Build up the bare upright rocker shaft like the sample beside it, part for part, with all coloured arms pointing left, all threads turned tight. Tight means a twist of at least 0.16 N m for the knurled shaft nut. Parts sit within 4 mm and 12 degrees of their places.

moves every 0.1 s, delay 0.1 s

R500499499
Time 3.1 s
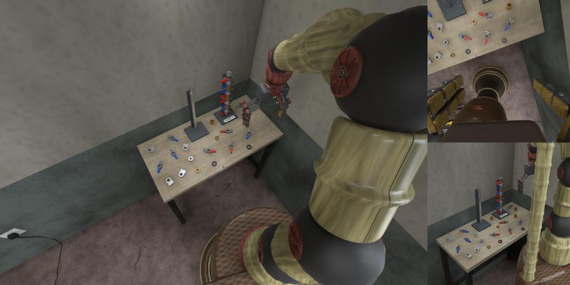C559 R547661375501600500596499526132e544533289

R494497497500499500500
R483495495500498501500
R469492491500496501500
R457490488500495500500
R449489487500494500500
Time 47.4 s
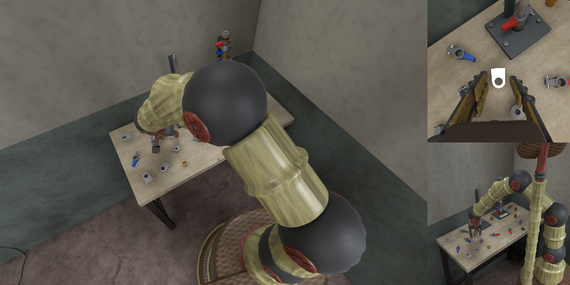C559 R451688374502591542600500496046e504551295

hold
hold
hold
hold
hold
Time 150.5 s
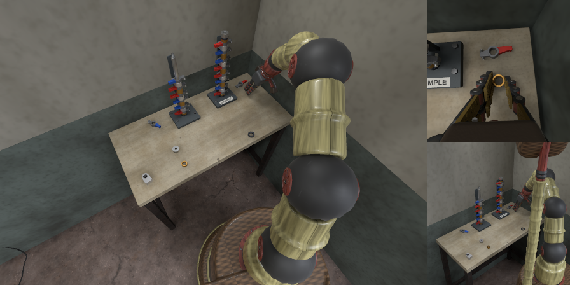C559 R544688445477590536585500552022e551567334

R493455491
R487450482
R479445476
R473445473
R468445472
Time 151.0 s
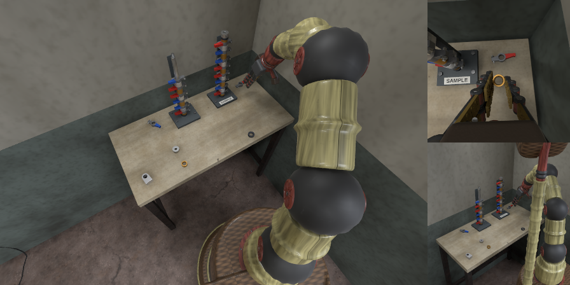C559 R540669439478590537585500552022e548556323

R465447472
R462448472
R460449473
R458450474
R456452475499499501500
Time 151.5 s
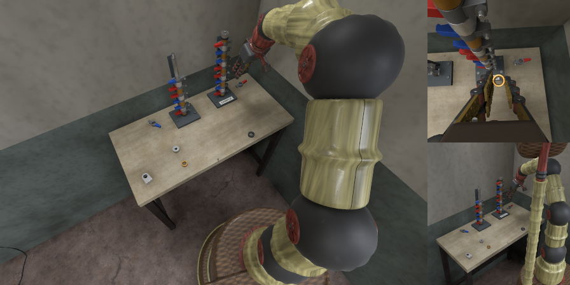C559 R523644426478590537585499552022e542542303

R454453477
R452455478
R450456479
R449457480
R448458482
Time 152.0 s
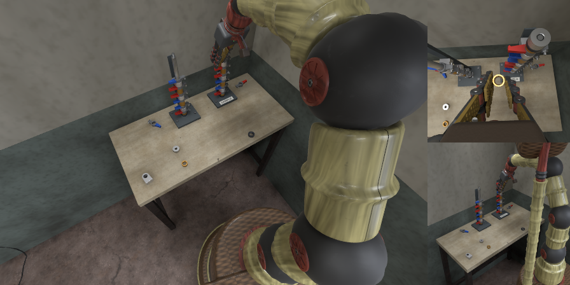C559 R500621414478590536585500552022e537535290

R447460484
R447464486
R449468489
R457476491
R467485494
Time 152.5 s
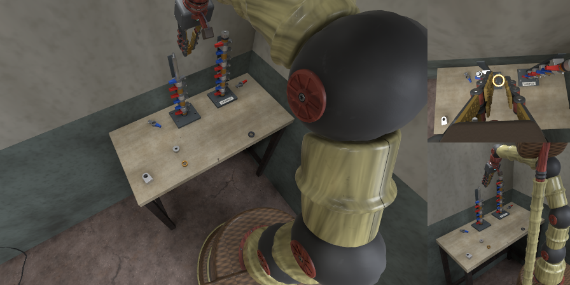C559 R474603407478590536585500552022e532533286

R480496497
R491503498
R498504499
hold
hold
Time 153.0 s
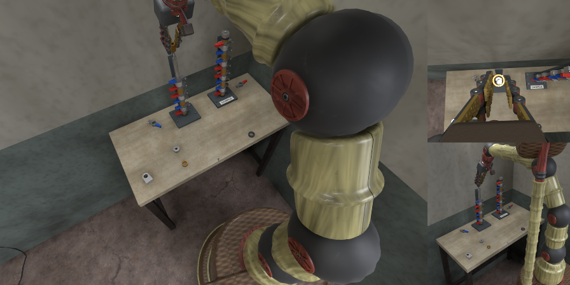C559 R464601405477590536585500553022e529533287

hold
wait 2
R503498500
R504498500
hold
hold
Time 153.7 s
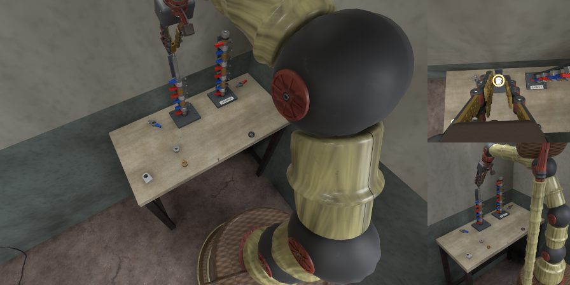C559 R465601405477590536585500553022e529533288

hold
R501503498
R501508498
R501511499
R501511499
R501510499
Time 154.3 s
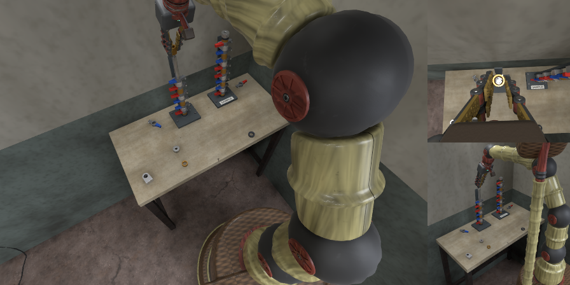C559 R465604405477590536585500553022e529534288

R502508499
R502504499
hold
hold
hold
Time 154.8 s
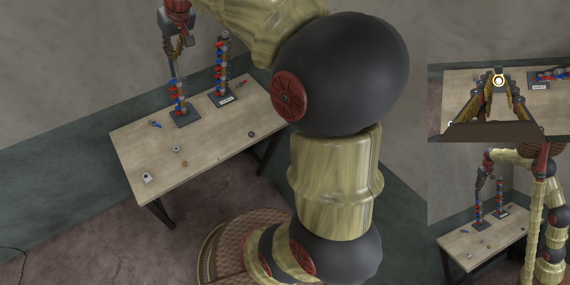C559 R465609405477590536585500553022e529534288

R502506499
R502516498
R502529498
R502534499500500499500
R502534499
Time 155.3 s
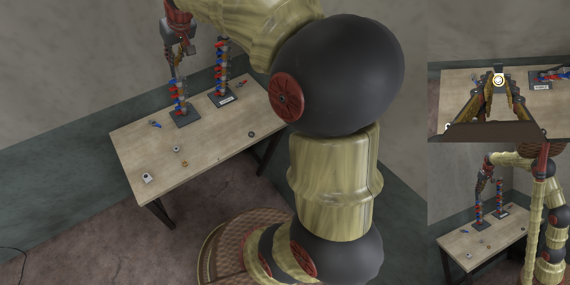C559 R465617405477590536585500553022e529535288

R502530499
R502522499
R501514500500500500512
R501506500
R501502500
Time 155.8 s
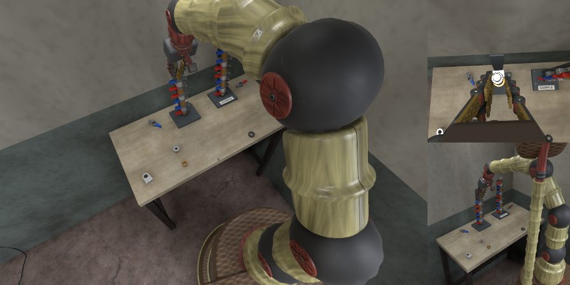C559 R465629405477590536585500553022e527537291

hold
hold
hold
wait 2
R507489490
R511481480500499500540
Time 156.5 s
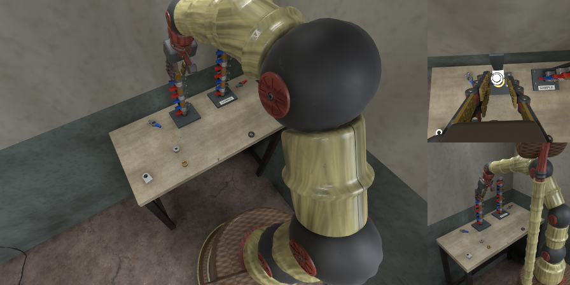C559 R465630405478590536585500553035e527537291

R513477468499495500540
R510484460497490499540
R503494454495479496540
R496503450494468494540
R489512453493461492540
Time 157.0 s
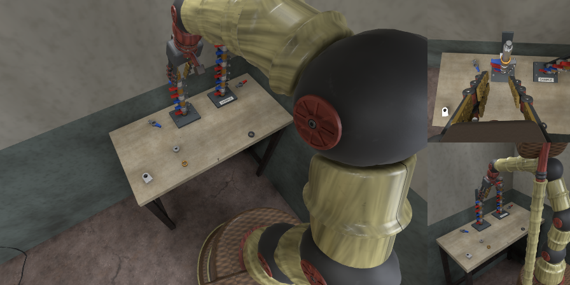C559 R469623390475592531577500564045e533533279

R483518459493459492500
R476526470494458490500
R471532480496457490500
R467536493498457490500
R467537504499459490500
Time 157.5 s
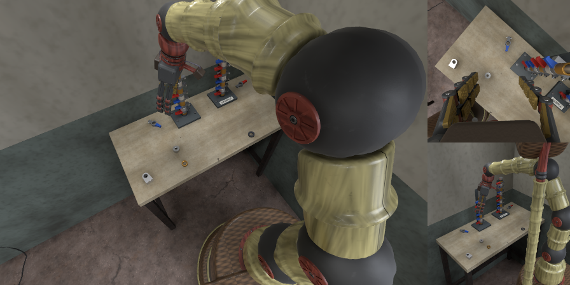C559 R460633372479598504517499599085e527535285

R468537514501460490500
R469537520503460491500
R471536524505460492500
R473536526506460493500
R476537528507461494500
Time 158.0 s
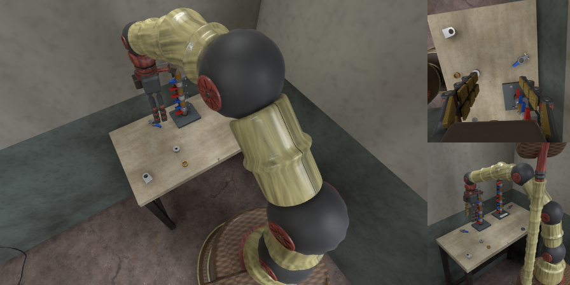C559 R444652378497600497448501586085e508547304

R479539530507463495500
R482542528507471497500
R487543523506480498500
R493536513504490500500
R498525505
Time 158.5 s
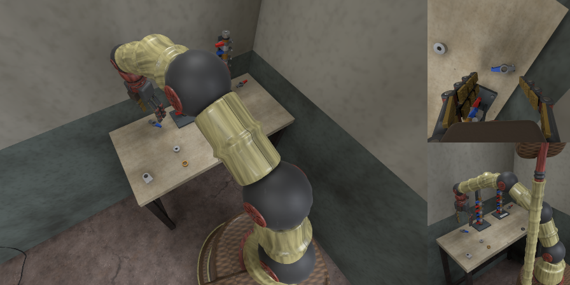C559 R433673392505600507411502545085e494562315

R501512500
hold
R501498500
hold
R501499500500500500500
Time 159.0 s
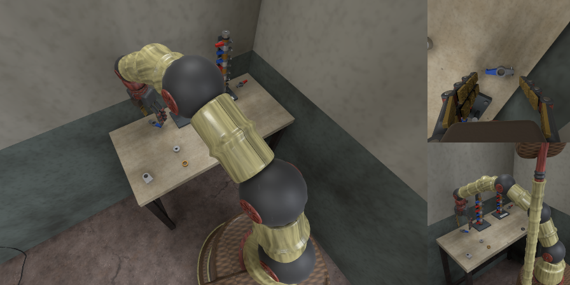C559 R432681393504600509409500542085e492565317

R501502500
R501508500
R501514500
R501518499
R500516499
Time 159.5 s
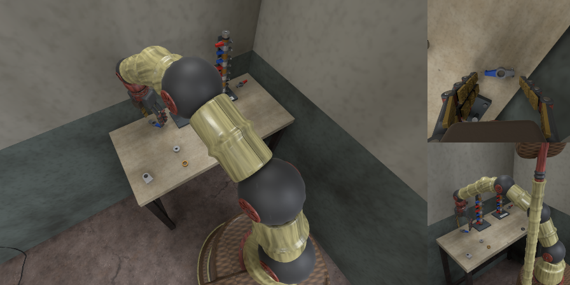C559 R432684393505600509409500542085e491567318

R501511499
R501505499500501500474
R501502499
R501500499
Re500508500
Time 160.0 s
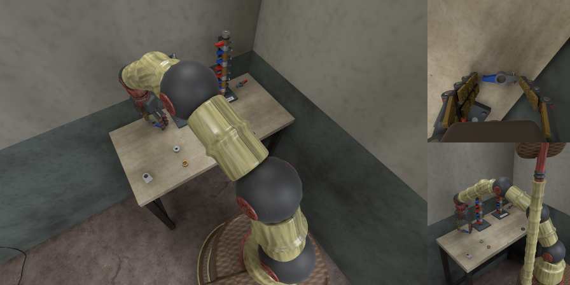C559 R432690393505600508410501543085e490570319

hold
hold
hold
hold
hold
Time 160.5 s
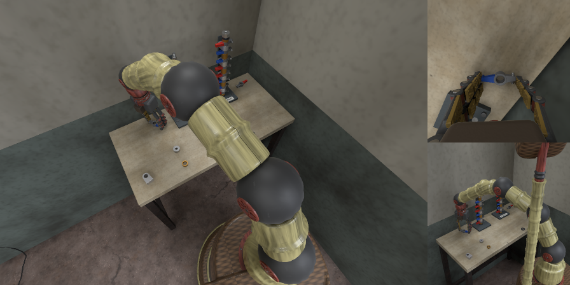C559 R432690393505600509410500543068e490570319

hold
R501484499
R502467499500501500500
R504446496501507501500
R508437492501515500500
R512434488500525500500
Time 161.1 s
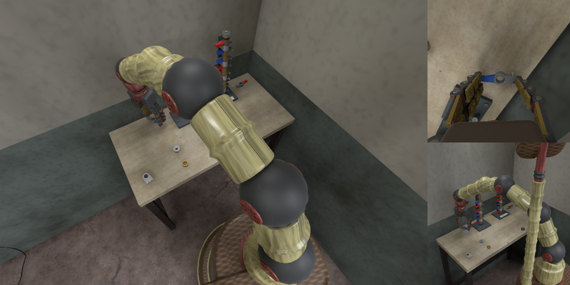C559 R433680392505599509411500546068e493565316

R516438485499532499500
R520443484500537499500
R522445483500539498500
R525447484499540499500
R527447486499541499500
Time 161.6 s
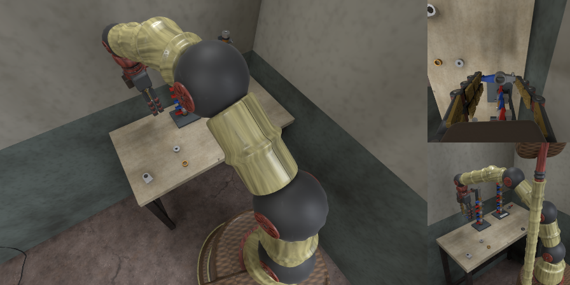C559 R440651386509599507447499585068e501551307

R529448490499541499500
R529448494499541499500
R528449500499541500500
R528449507499541500500
R526451515499542500500
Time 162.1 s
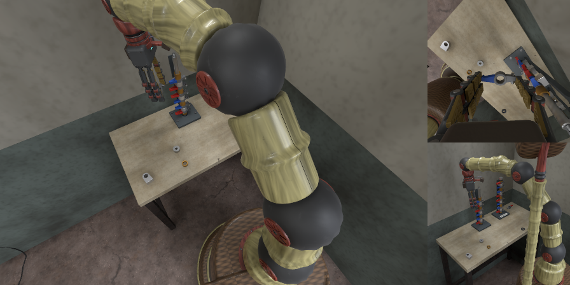C559 R453626383511599499515500599068e510543302

R523454522500542500500
R520459530500540500500
R516464535501536500500
R511474537501527500500
R507485533501517500500
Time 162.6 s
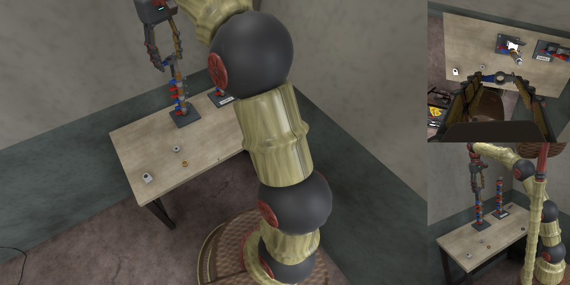C559 R463604395507599492575500567068e513545311

R503498521500508500500
R502506510500503500500
R501506502501501500500
hold
hold
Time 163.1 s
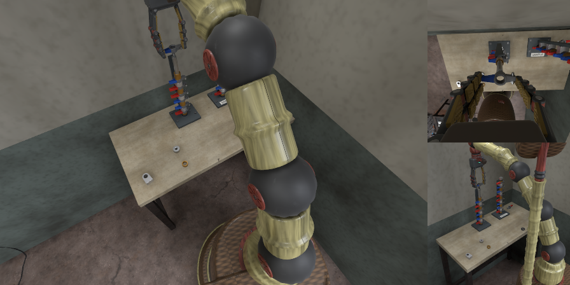C559 R465603404506599491584500553068e511550319

hold
hold
hold
R502503499
R502507498
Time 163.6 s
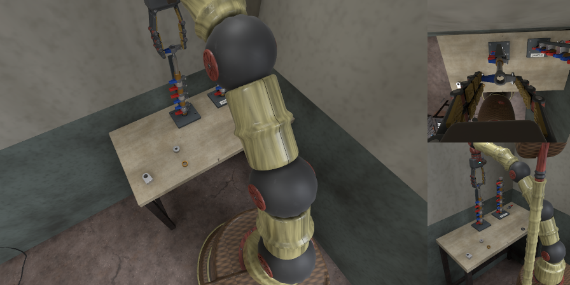C559 R464603404505600492585500553068e511550319

R502511499
R501510499
R501510499
R501508499
R502504499
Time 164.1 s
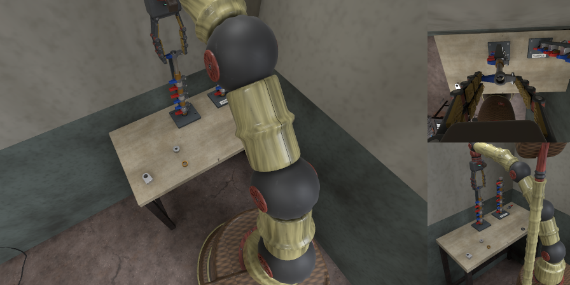C559 R464609404506600492585500553068e511550319

hold
hold
R502508499
R502518499
R502528499
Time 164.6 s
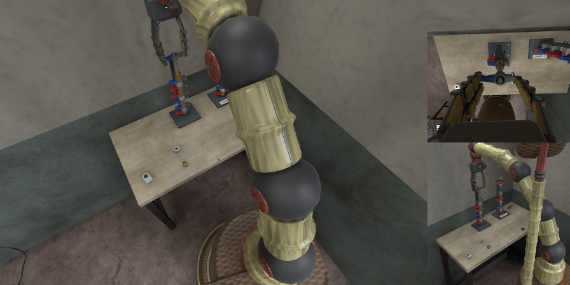C559 R464611404505600492584500554068e512550318

R502530499
R502526499
R502517499500500500513
R502507499
R502502499
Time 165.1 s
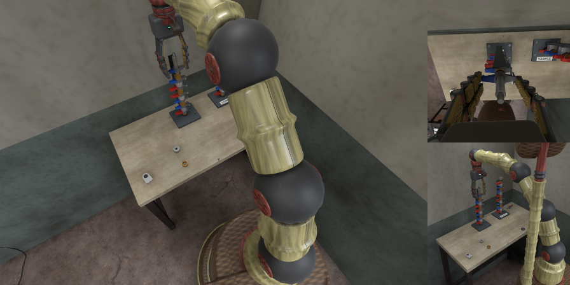C559 R464624404505600492584500554068e512551318

hold
hold
R501499500
hold
hold
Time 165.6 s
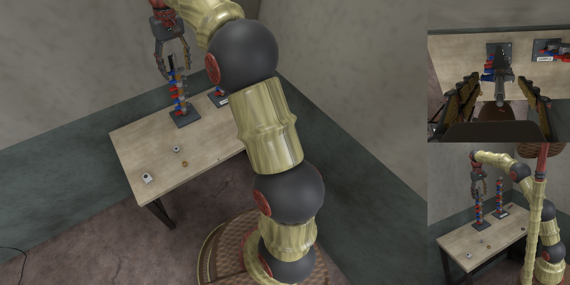C559 R464625404505600492584500554081e511551318

hold
hold
hold
R506490491
R510482482500500500465
R510481473500497500500
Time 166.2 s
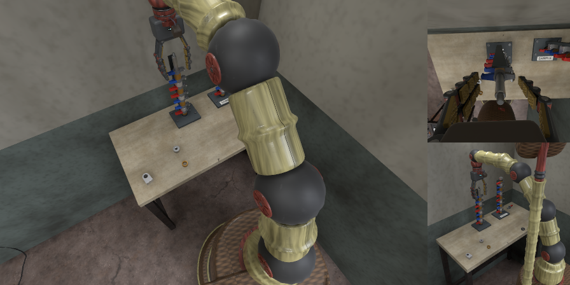C559 R466624402506599492584500554081e512551317

R506489469500491500500
R498502463500480501500
R492511459500469501500
R489516459501461501500
R489517462501457501500
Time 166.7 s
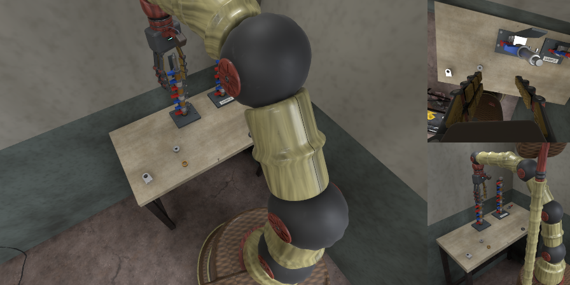C559 R465624386507600494563500578064e516542304

R488518465500456501500
R487518466500456501500
R487519467500455501500
R487519467500455502500
R486521467499456502500
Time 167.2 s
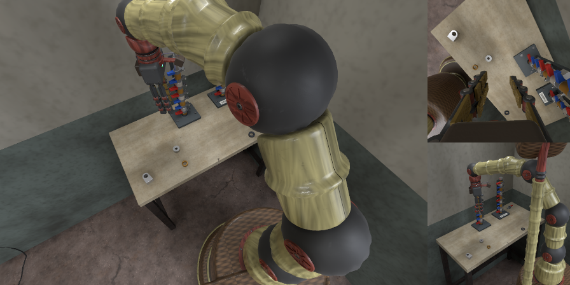C559 R459634369508600501491500600046e518538291

R485521468499456502500
R484522468499455502500
R484521469499455502500
R485522469499456502500
R485521470499456502500
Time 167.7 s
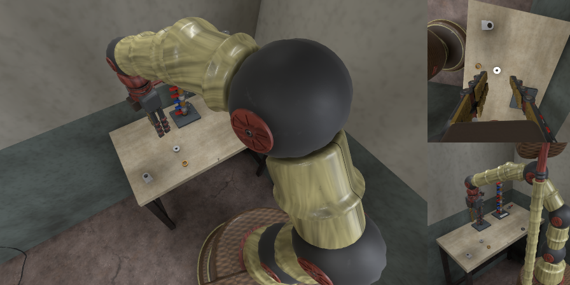C559 R451646353503600504424500564046e518537284

R484522471499455501500
R483522472499455501500
R483523473498455501500
R484524473498456501500
R483524474498456501500
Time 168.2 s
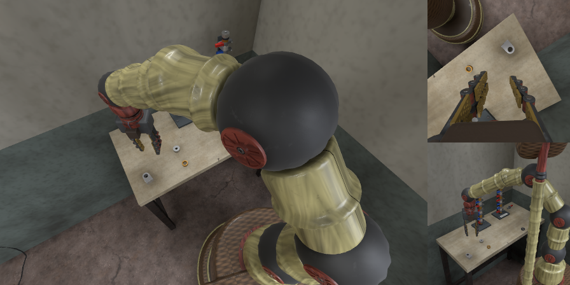C559 R443658339500600502400500492046e516539282

R483527474499457500500
R483532476499463500500
R485536478499471500500
R491532486499483501500
R497525493
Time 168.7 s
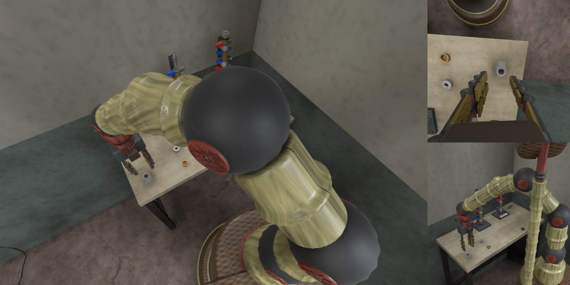C559 R434674327501600500424501435046e507543283

R501512499500499501500
hold
R501498500
hold
hold
hold
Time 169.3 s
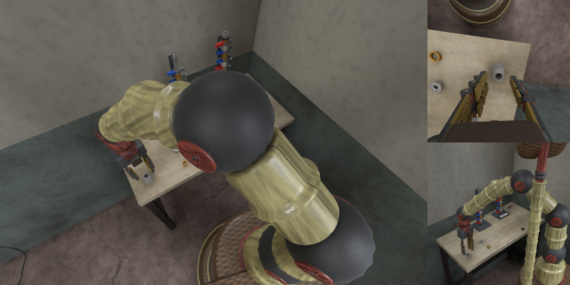C559 R434679327500600500426500433046e504546284

R502505499
R503512499
R503518499
R501518500
R501514499
R501508499500500500471
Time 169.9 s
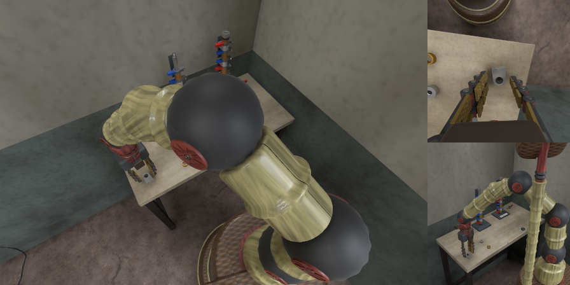C559 R434686327500600500426500433046e501548286

R501503499
hold
hold
hold
hold
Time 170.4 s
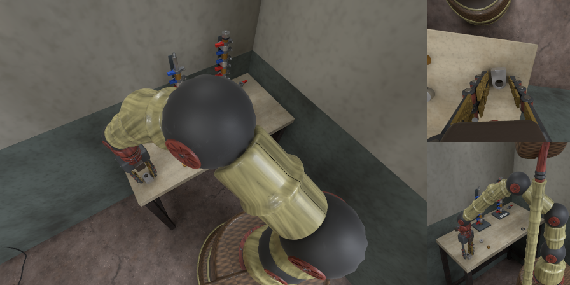C559 R434689327500600500426500433038e500549287

hold
hold
R501485500
R502471501500502500500
R504454508500508501500
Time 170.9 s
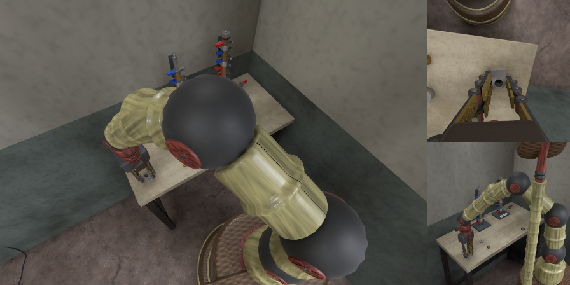C559 R435688327501600500426500433028e501549286

R507448515500516500500
R508446523500526500500
R510450525500533500500
R511455525500538500500
R510458525501540499500
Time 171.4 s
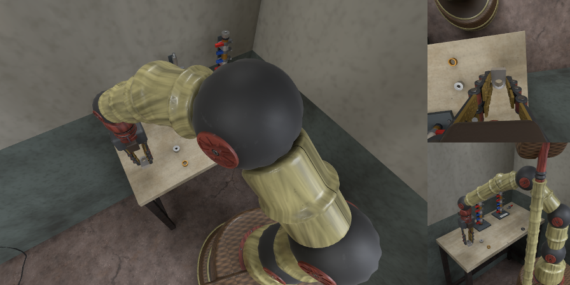C559 R437664335499600500408499460028e511541283

R510460526501541499500
R511462527501540499500
R511462528500540500500
R512463528500540499500
R512463528500541499500
